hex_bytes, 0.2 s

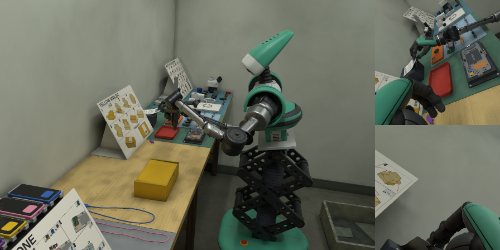R -132 636 2056, -93 36 6, -36 -93 2, 0, tips 15 40 125, 24 50 126, 6 53 125, -10 40 61, -21 40 55. L -30 589 1645, -1 99 17, 5 17 -98, 28, tips 15 -25 125, 24 -68 125, 6 -69 125, -10 -41 66, -21 -39 59. Base. Camera 1540, 2 33 94, 100 -6 0

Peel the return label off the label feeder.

7FF8AC7907477F77EDFFF80080080080880F7FD8008008008018007F17FA7FD7EE800800800800800800B67800800800800800800800800800800800800800800800800800800
